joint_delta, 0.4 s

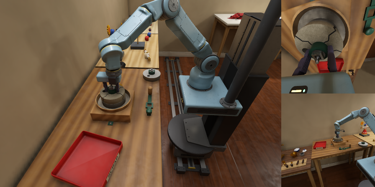R joints -12 39 31 84 -42 74 -63, 549 294 129, 0 0 -100, -100 1 0, 44. Torso joints 432. Base. Camera 382 834 557, 7 -77 -64, -100 -8 -2

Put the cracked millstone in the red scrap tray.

R505501509506492493511490 T520
